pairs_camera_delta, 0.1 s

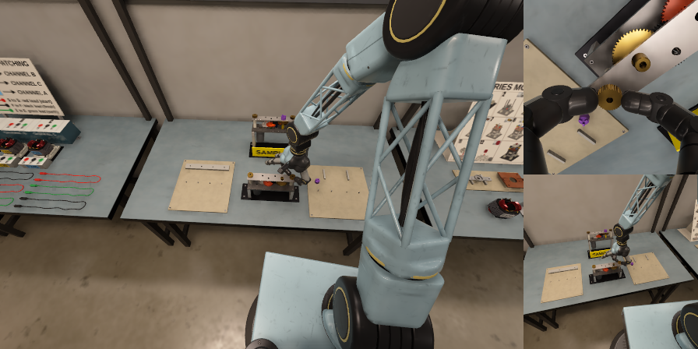R 133 11 943, 0 56 83, -68 -60 41, 21, tips 0 -24 158, 30 124 157, 0 20 160, -30 123 158. Base. Camera 1791, 0 -57 -82

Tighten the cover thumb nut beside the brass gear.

position x=+0 y=+0 z=+0 rotation rx=+0.0 ry=+14.8 rz=+21.4 grip=-18 thumb thumb_x=+0 thumb_y=+15 thumb_z=-10 index index_x=+0 index_y=-7 index_z=+6 middle middle_x=+0 middle_y=-31 middle_z=-19 ring ring_x=+0 ring_y=-6 ring_z=+5 | base forward=+0 left=+0 turn_left=+0.0
